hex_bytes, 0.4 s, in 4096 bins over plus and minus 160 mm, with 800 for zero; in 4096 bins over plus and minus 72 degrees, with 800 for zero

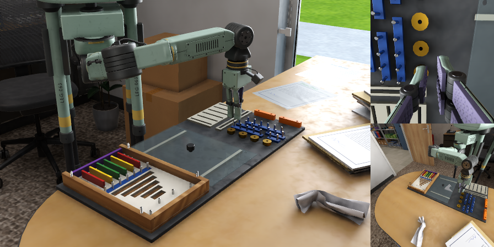R 154 563 1312, 1 100 0, -62 1 -78, 12. Base. Camera 668, -1 42 91, 100 1 0

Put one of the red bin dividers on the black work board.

5EED3280280480080FE65800800800
